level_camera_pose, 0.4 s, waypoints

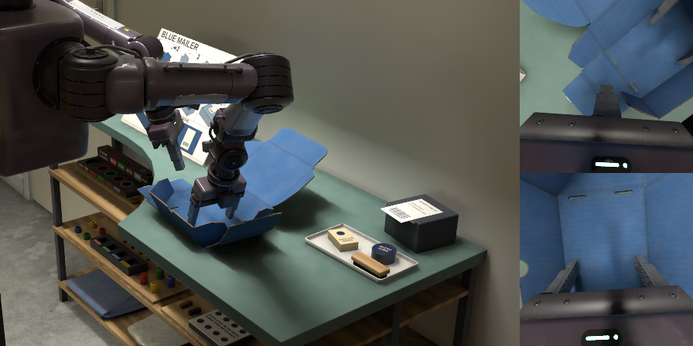R -89 884 1767, -21 92 32, 84 0 54, 89. L -171 811 1900, 29 96 3, -18 9 -98, 0. Base. Camera 901, 1 40 92, 100 -3 0
R478721692479592532584500554089 L457703725529596503482509402000 B500500500

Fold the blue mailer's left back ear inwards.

R478723692480593532584500554089 L459702728530595504483510402000
